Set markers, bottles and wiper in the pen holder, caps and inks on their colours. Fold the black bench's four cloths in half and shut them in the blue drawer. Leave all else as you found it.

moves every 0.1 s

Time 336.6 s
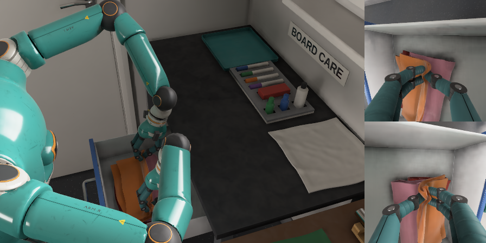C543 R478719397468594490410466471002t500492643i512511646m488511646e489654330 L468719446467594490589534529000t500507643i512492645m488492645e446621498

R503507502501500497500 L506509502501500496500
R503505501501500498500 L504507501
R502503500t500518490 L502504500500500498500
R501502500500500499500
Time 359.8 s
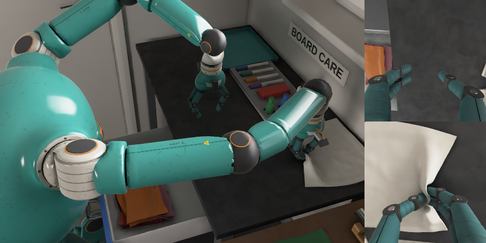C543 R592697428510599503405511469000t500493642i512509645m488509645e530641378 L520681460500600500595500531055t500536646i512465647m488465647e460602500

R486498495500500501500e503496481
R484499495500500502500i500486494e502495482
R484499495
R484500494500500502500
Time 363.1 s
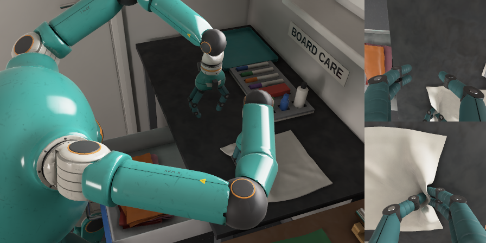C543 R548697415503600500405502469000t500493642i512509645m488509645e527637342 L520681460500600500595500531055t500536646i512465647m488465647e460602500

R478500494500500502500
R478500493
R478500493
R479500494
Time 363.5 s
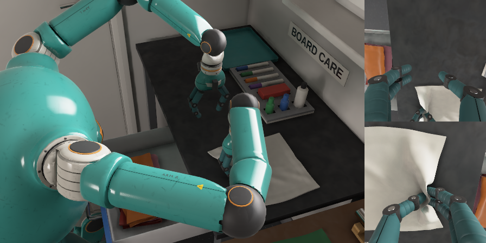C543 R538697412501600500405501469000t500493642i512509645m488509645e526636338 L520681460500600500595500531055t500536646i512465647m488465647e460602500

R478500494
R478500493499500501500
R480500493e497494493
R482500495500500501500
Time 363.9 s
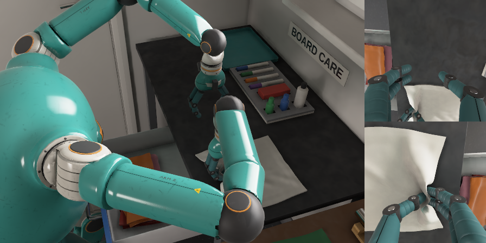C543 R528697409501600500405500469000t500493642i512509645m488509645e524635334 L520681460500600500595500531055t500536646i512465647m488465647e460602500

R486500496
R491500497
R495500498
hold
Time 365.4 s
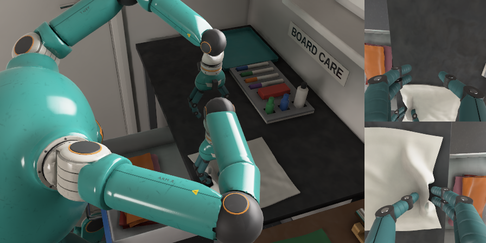C543 R523696407500600500405500469025t500478646i512520646m488520646e523634333 L520681460500600500595500531055t500536646i512465647m488465647e460602500

R499499500i500503500m500503500
R499499500t500495500i500505500m500505500
R499499499
R499498499t500495500i500505500m500505500
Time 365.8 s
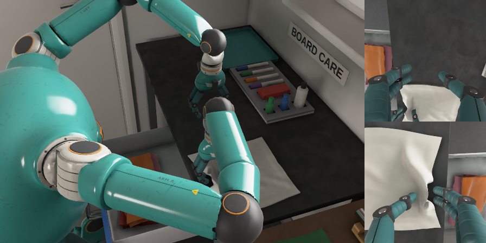C543 R523696407500600500405500469034t500474646i512525646m488525647e523634332 L520681460500600500595500531055t500536646i512465647m488465647e460602500

R499497500i500504500
R499494500t500495500i500505500m500505500
R499491500
R499489499t500496500i500505500m500505500
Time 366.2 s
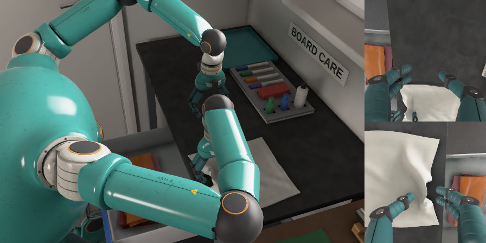C543 R522693407500600500405500470044t500469646i512530646m488530647e523632332 L520681460500600500595500531055t500536646i512465647m488465647e460602500

R499488499
R500488500t500496500i500504500m500504500
R500489500
R500491500t500497500i500503500m500503500
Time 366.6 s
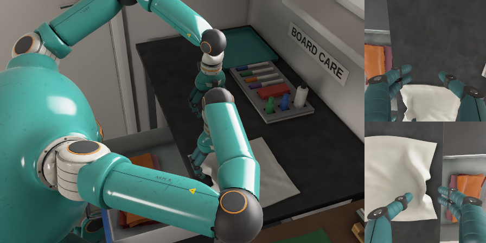C543 R522688407500600500405500470051t500465646i512534646m488534647e523630332 L520681460500600500595500531055t500536646i512465647m488465647e460602500

R499494500
R500496500
hold
hold
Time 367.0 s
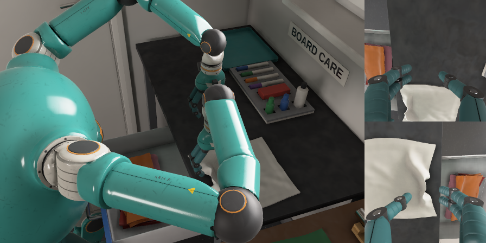C543 R522686406500600500405500470054t500464646i512536646m488535647e523630332 L520681460500600500595500531055t500536646i512465647m488465647e460602500

hold
R506497496 L504501494
R514494492 L508502487
R521493488 L511503481
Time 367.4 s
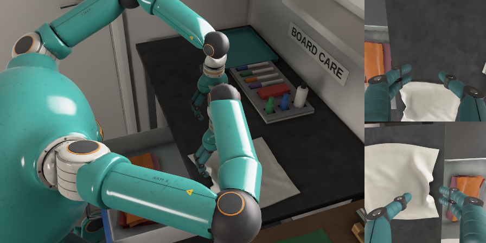C543 R526684404500600500405500470054t500464646i512536646m488535647e522629330 L523681457500600500595500531055t500536646i512465647m488465647e462603497

R525493485 L514503477
R527496485 L515504476
R529499485 L515504477
R530501485 L515504478
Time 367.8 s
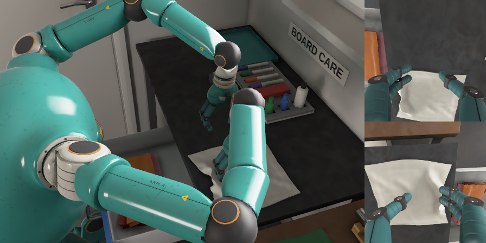C543 R538683397499600500405500470055t500464646i512536646m488535647e519628326 L529683447499600500595501531055t500536646i512465647m488465647e467608487

R528502487e497497496 L514503478
R526503488 L514503479
R523503489 L512503483
R518503491 L509503486
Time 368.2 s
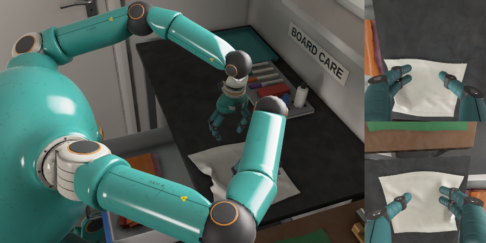C543 R549684392499600500405499470055t500464646i512536646m488535647e518628325 L535684438499600500595501531055t500536646i512465647m488465647e471613476

R513501494 L506501490
R507501497 L503501495
hold
R500500500 L501500500
hold
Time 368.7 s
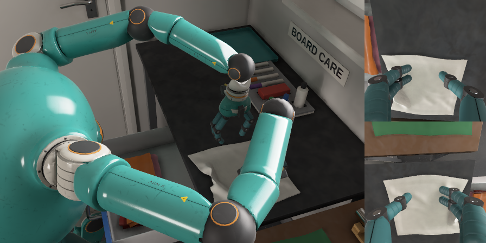C543 R552684391500600500405500469055t500464646i512536646m488535647e519628324 L536684436500600500595500531055t500536646i512465647m488465647e472615473

L500500500
R500501500 L500501500
R499508500 L499508499
R498515499t500499500m500501500 L498516498t500501500m500499500
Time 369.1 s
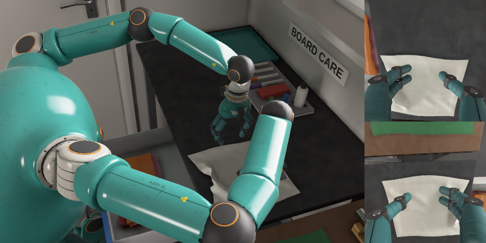C543 R552687391500600500405500470055t500464646i512536646m488535647e518629324 L536687436500600500595500531055t500536646i512465647m488465647e472616473

R497518499 L497520498
R498518498 L497519498500500501500
R498516498500500501500 L498516498
R498514499 L499514498
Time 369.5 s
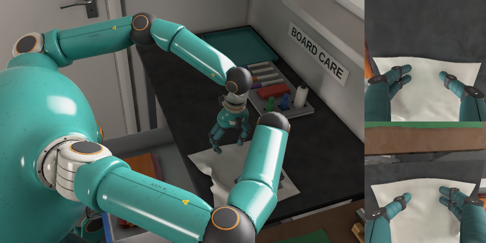C543 R551694390499600500405499470056t500463646i512536646m488536647e518631323 L535695435499600500595501531056t500537646i512465647m488464647e473620473

R499510500 L499510499e500502499
R500505500 L500506500e500500498
R500504500 L500503500
R500504500 L500504500
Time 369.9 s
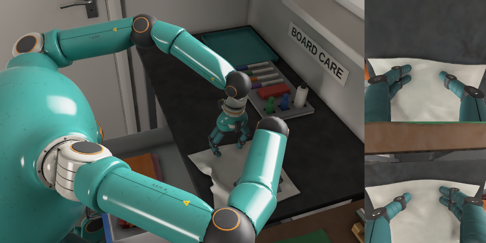C543 R551697390499600500405499470056t500463646i512536646m488536647e519632324 L535697435499600500595501531056t500537646i512465647m488464647e474620472

R500505500 L500504500
R500504500 L500504500
hold
hold
R500501500t500501500 Lt500499500i500501500m500501500
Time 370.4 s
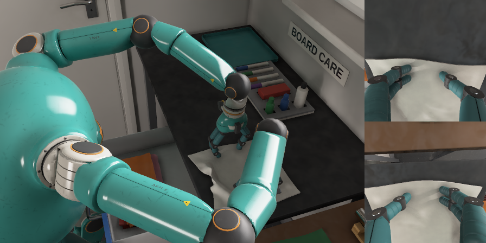C543 R551698390499600500405499470056t500463646i512536646m488536647e519633324 L535698435499600500595501531056t500537646i512464647m488464647e474621472

R500502500t500507499i500495500m500495500 Lt500494499i500505499m500504499
Rt500515497i500489498m500489498 Lt500486497i500511498m500511498
Rt500524493i500482496m500482496 Lt500477494i500518496m500517496
Rt500521494i500482496m500483496 Lt500479494i500517496m500517497
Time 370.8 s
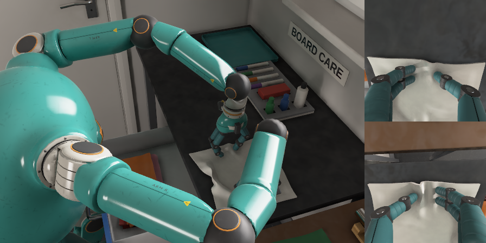C543 R550699390499600500405499470027t500480642i512524644m488524644e519633324 L535699435499600500595501531028t500521642i512476645m488475644e474621472

Rt500512497i500488498m500489498 Lt500487497i500511498m500511498
Rt500500501i500498501m500498501 Lt500499500i500502500m500502500
Rt500488505i500508503m500507503 Lt500511504i500493502m500493502
Rt500483505i500513503m500512503 Lt500517505i500488503m500488503
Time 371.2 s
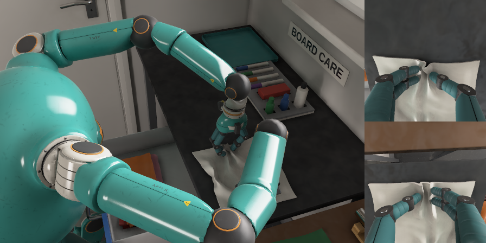C543 R551699390499600500405499470023t500481643i512521645m488521645e519633324 L535699435499600500595501531024t500519642i512479644m488478644e474621472

Rt500485504i500512503 Lt500515504i500489503
Rt500490502i500510502m500508502 Li500492502
Rt500493501i500508501m500506501 L500501500t500507501i500494501m500495501
Rt500495501 Lt500506501
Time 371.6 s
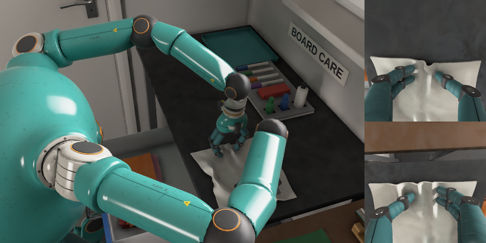C543 R551698390499600500405499469044t500469645i512531647m488530647e519633324 L535698435499600500595501531042t500529645i512471646m488471646e474621472

Rt500499500i500501500m500501500 Lt500502501i500499500m500499501
Rt500506499i500494499m500495499 Lt500496500i500504500m500503500
Rt500513497i500489498m500489498 Lt500491499i500508499m500507499
Rt500519494i500484496m500485496 Lt500487497i500511498m500510498
Rt500518495i500485497m500486497 Lt500486496i500511497m500511497
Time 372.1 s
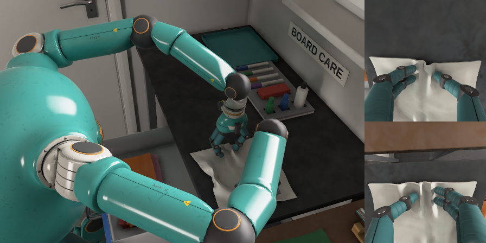C543 R550699390499600500405499470026t500479643i512523645m488522645e519633324 L535699435499600500595501531031t500524644i512476646m488475646e474621472

Rt500510498 Lt500491497i500508498m500508498
Rt500502501i500496500m500497500 Lt500496500i500504500m500504500
Rt500496502i500502501m500502501 Lt500501501i500500501m500500501
Rt500490504i500507503m500507503 Lt500506503i500496502m500496502
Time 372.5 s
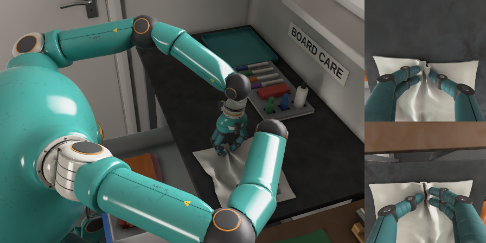C543 R551699390499600500405499470010t500488641i512515644m488514644e519633323 L535699435499600500595501531017t500516643i512483645m488482645e474621472

Rt500488504i500509503m500509503 Lt500509503i500494502m500494502
Rt500490503i500508502m500508502 Lt500509503i500493502
Rt500493501i500506501m500506501 Lt500508502i500493501m500495501
Rt500494501i500505501m500505501 Lt500507501i500494501m500496501
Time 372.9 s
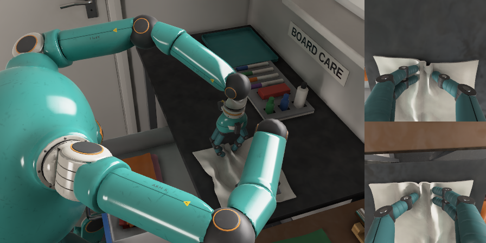C543 R551698390499600500405499470028t500477645i512522646m488522646e519633324 L535698435499600500595501531028t500522645i512478646m488478646e474621472

Ri500505501 Lt500507501i500495501m500496501
Rt500498501i500502501m500502501 Lt500502501i500498501m500499501
Rt500506499i500496499m500496499 Lt500495499i500504499m500504499
Rt500514496i500490497m500490497 Lt500488497i500509498m500509498
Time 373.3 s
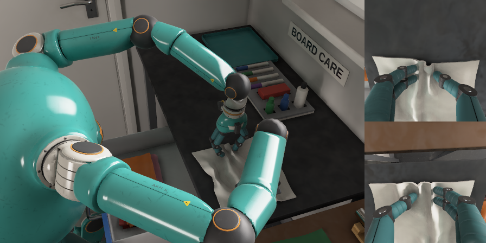C543 R551698390499600500405499470029t500477645i512523646m488523646e519633324 L535698435499600500595501531030t500523645i512476646m488477647e474621472

Rt500520493i500485496m500485496 Lt500482494i500514496m500513496
Rt500518493i500485496m500485496 Lt500482494i500514496m500513496
Rt500511496 Li500511497m500511497
Rt500503500i500495499m500495499 Lt500495499i500506499m500506499
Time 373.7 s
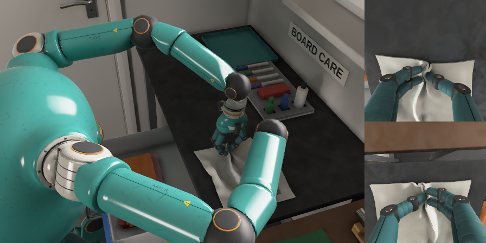C543 R551699390499600500405499470001t500493640i512510643m488510643e519633323 L535699435499600500595501531005t500510641i512487644m488488644e474621472

Rt500499502i500499501m500499501 Lt500499501i500503500m500503500
Rt500498502m500500501 Lt500498500i500504500m500503500
Rt500498502 Lt500497500
Rt500500501i500498500m500499500 Lt500495499i500505499m500505499
Rt500504499i500496499m500496499 Lt500491496i500509497m500509497
Rt500506498i500494498m500494498 Lt500488495i500511496m500511496
Rt500512495i500489496m500489496 Lt500485492i500514494m500514494
Rt500513494i500488496m500488496 Lt500484492i500514494
Rt500514493i500487495m500488495 Lt500484492i500514494m500514494
Rt500514493i500487495m500487495
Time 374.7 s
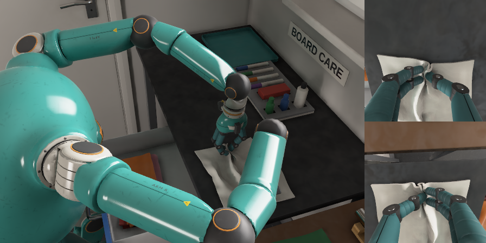C543 R550698390499600500405499470000t500494642i512508644m488508644e519633323 L535698435499600500595501531002t500508642i512489645m488489645e474621472

Ri500487494
Rt500514492i500487494m500487494 Li500514494
Ri500486494m500487494
Rt500513493
Rt500512494
hold
Rm500488494
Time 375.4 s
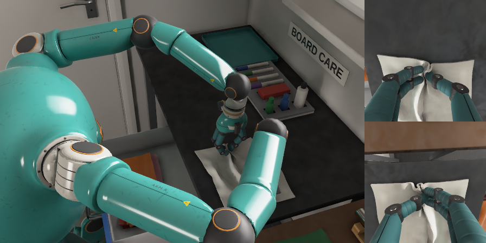C543 R550698390499600500405499470000t500498641i512505644m488505644e519633323 L535698435499600500595501531002t500508642i512489645m488489645e474621472

Rt500512493i500487494
hold
R501500500t500507497i500492497m500492497
R501499500500500499500t500495502i500502500m500502501
R502498501t500487504i500509502m500509502
R502496501t500487504i500509502m500509502
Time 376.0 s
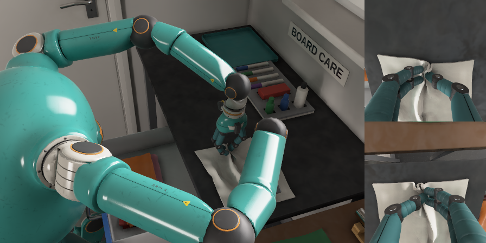C543 R551697390500600500405500470000t500495642i512507645m488507645e519632323 L535698435499600500595501531002t500508642i512489645m488489645e474621472

R501495500t500483504i500513502m500512502
R501495500t500491502i500506501m500506501
R501496500t500493500i500506500m500507500
R501498501m500504500
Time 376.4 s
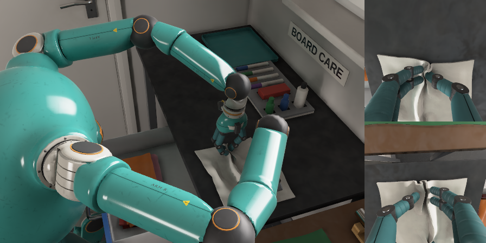C543 R551695390500600500405500469020t500480646i512517647m488517647e519632324 L535698435499600500595501531002t500508642i512489645m488489645e474621472

Rt500496500i500505500m500505500
R501500500m500504500
hold
Rt500497500i500504500m500504500
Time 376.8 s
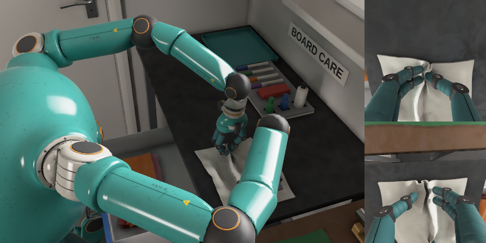C543 R551695390500600500405500470029t500476646i512522647m488522647e519632324 L535698435499600500595501531002t500508642i512489645m488489645e474621472

R501500500
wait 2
Rt500497500i500503500m500503500
hold
R501501501
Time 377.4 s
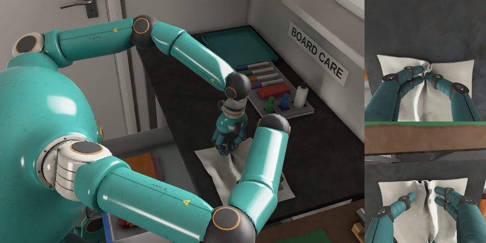C543 R552695390500600500405500470037t500472646i512527647m488527647e519632324 L535698435499600500595501531002t500508642i512489645m488489645e474621472

hold
R500501500t500499500i500501500m500501500
R500502500
R500503500
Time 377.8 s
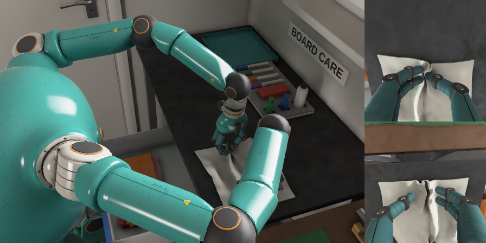C543 R552695391500600500405500470040t500471646i512528647m488528647e519632324 L535698435499600500595501531002t500508642i512489645m488489645e474621472

R500505500
R500506500
R500505500
R500504500
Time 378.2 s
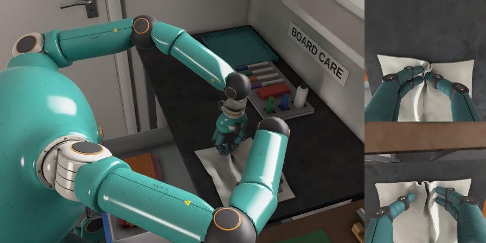C543 R552698391500600500405500470040t500471646i512528647m488528647e519633324 L535698435499600500595501531002t500508642i512489645m488489645e474621472

R500503500
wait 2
Rt500501500i500499500m500499500
Rt500505499i500496499m500496499
Rt500510497i500493498m500493498
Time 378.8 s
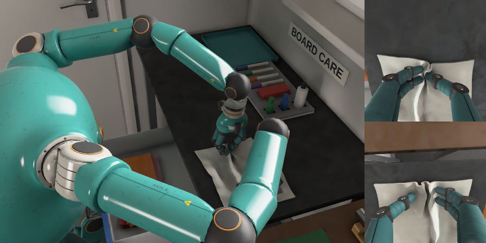C543 R552698391500600500405500470037t500473645i512527646m488527646e519633324 L535698435499600500595501531002t500508642i512489645m488489645e474621472

Rt500512497i500491498m500491498
Rt500511497i500491498m500491498
Rt500509498i500492499m500492499
Ri500494499
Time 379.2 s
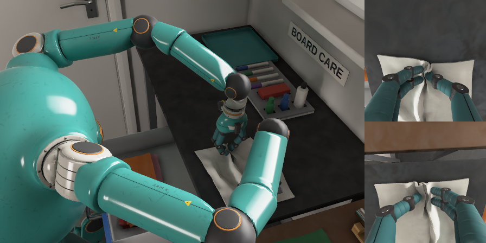C543 R552698391500600500405500470015t500485642i512517644m488517644e519633324 L535698435499600500595501531002t500508642i512489645m488489645e474621472

Rt500502500i500496500
Rt500500501
Rt500498502i500500501m500500501
Rt500500501i500499501m500499501
Rt500505499i500496499m500496499
Rt500508497i500493498m500493498
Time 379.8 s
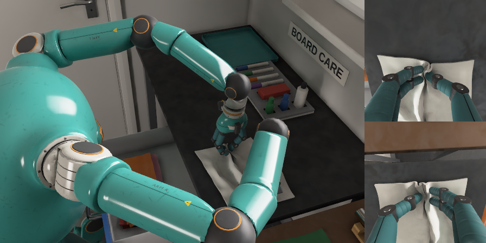C543 R552698391500600500405500470010t500487643i512515645m488514645e519633324 L535698435499600500595501531002t500508642i512489645m488489645e474621472

Rt500511496i500490497m500490497
Rt500512495i500489497m500490497
Rt500514494i500488496m500488496
Rt500515493i500487496m500488496
Rt500516492i500487495m500487495
Rt500517492i500486495m500487495
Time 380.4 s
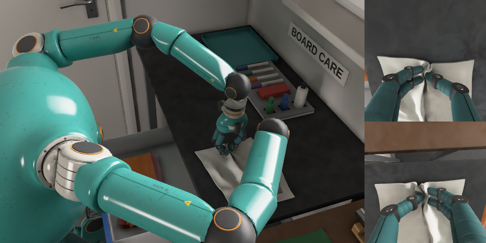C543 R552698391500600500405500470004t500490643i512511645m488511645e519633324 L535698435499600500595501531002t500508642i512489645m488489645e474621472

Ri500486494
Rm500487494
Rt500518491m500486494
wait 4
R500498500 L500499500
R500495500 L500496500
R500492500 L500493500t500484492
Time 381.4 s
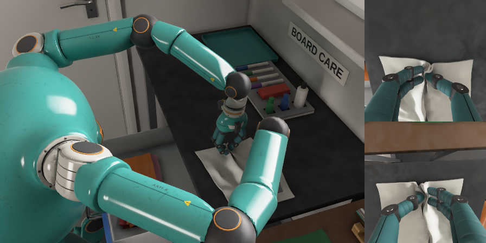C543 R552697390500600500405500470003t500490643i512511645m488511645e519633324 L535697435499600500595501531002t500508642i512489645m488490645e474621472

R500490500 L501490500
R499489500 L501489500500500499500i500514494
R499489500 L500489500m500514494
R499489500 L499489500
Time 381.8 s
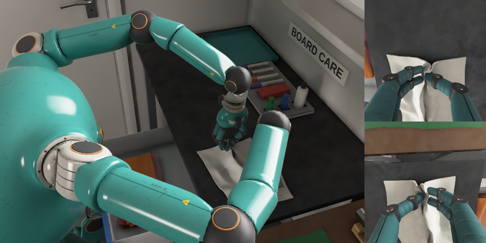C543 R551692391500600500405500469003t500490643i512511645m488511645e519631324 L535693435500600500595500531002t500508643i512489645m488489645e473618473

R500488500 L499488500
R499485500 L499485501
R498481499 L499482501
R497479500e498489500 L499480500
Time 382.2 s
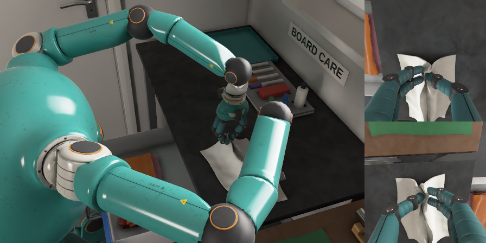C543 R551685390500600500405500470003t500490643i512511645m488510645e518629323 L534685435500600500595500531002t500508643i512489645m488490645e472614473

R497479501 L498479500
R497480500 L497480501
R495480501 L495480502
R492479502499500500500 L492479503
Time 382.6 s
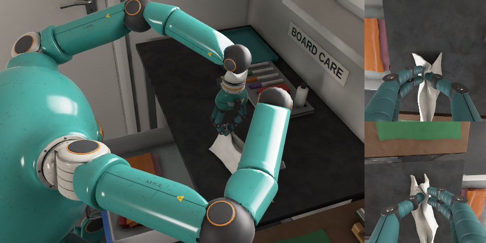C543 R549676391500600500405500470003t500490643i512511645m488510645e517626324 L533676435500600500595500531002t500508643i512489645m488490645e470609474

R489478503 L490480504
R488480504 L490482504
R490482504 L490484504
R492486503 L492487503
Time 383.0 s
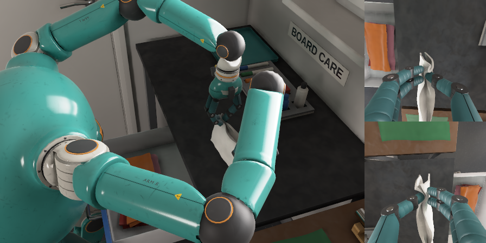C543 R544667392500600500405500470003t500490643i512511645m488510645e517623324 L528669437500600500595500531002t500508643i512489645m488490645e467602478

R494490502 L494491502
hold
R499499500 L499499500
L500500500
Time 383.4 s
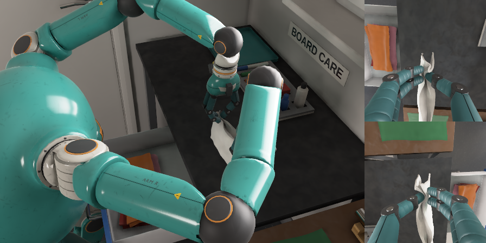C543 R543665393500600500405500470003t500490643i512511645m488510645e517623325 L527667437500600500595500531002t500508643i512489645m488490645e466601480

hold
hold
hold
hold
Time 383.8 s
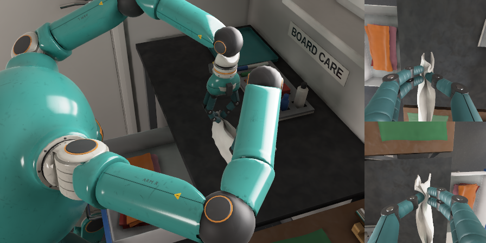C543 R543665393500600500405500470003t500490643i512511645m488510645e517623325 L527667437500600500595500531002t500508643i512489645m488490645e466601480

L500500499i500515494
hold
hold
Lm500515494
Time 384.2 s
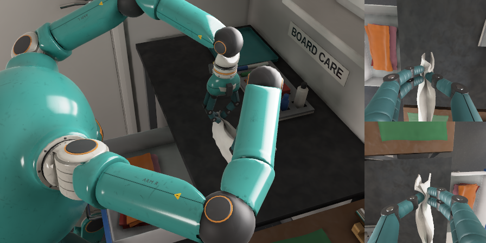C543 R543665393500600500405500470003t500490643i512511645m488510645e517623325 L527667437500600500595500531002t500508643i512490645m488490645e466601479

Lt500483491
hold
hold
hold
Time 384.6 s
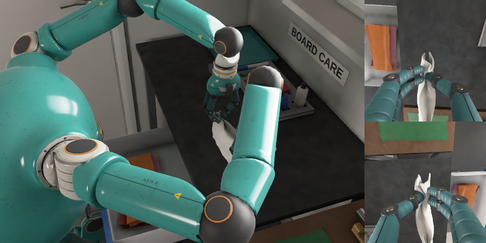C543 R543665393500600500405500470003t500490643i512511645m488510645e517623325 L527667437500600500595500531002t500508643i512490645m488490645e466601479

hold
hold
hold
B497500499
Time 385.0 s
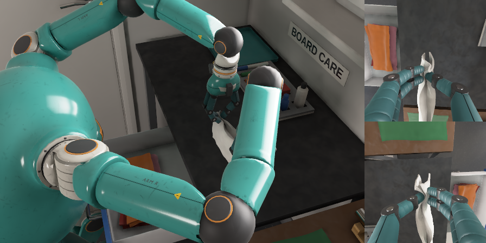C543 R543665393500600500405500470003t500490643i512511645m488510645e517623325 L527667437500600500595500531002t500508643i512490645m488490645e466601479

B488501496
B476503491
B465505486
B455506483
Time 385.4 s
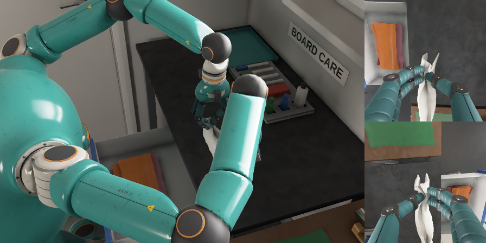C543 R531665384500600500404499473003t500490643i512511645m488510645e507623318 L517667429500600500596500528002t500508643i512490645m488490645e459601474

B446507480
L499500499 B440508478
B438508477
L499499500500500499500 B438508477
